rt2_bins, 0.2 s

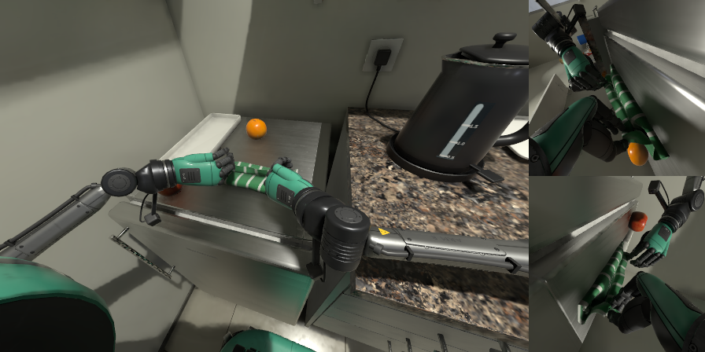R 482 87 908, 93 0 -37, 0 100 0, 1, tips 15 32 124, 21 48 125, 4 49 125, -13 50 122, -29 52 110. L 483 262 909, 93 -1 -37, 1 100 0, 14, tips 15 -23 124, 21 -51 126, 3 -53 127, -14 -55 124, -30 -56 111. Base. Camera 182 29 1213, 66 27 -70, 31 -95 -7

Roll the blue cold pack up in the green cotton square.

0 125 128 128 128 128 128 153 128 119 129 127 139 127 128 140 128 128 140 127 129 140 127 124 128 128 128 128 128 13 129 145 126 127 104 125 130 104 125 127 101 124 131 104 121 128 128 128
